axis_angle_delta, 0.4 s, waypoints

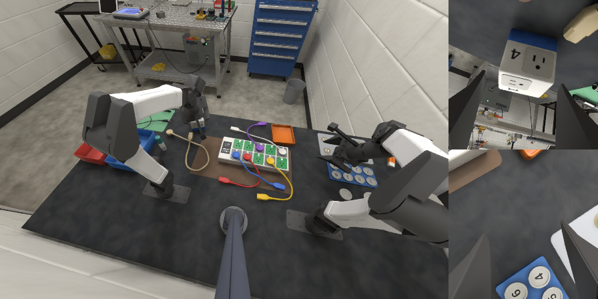R 342 -316 109, 38 28 -88, 90 -33 28, 75. L 392 254 95, 54 18 -82, -40 91 -7, 75. Camera -91 15 633, 54 12 -83, 21 -98 0

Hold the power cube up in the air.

left position: 0.9 0.9 -0.7; rotation: 0.66 0.75 0.03 4.4
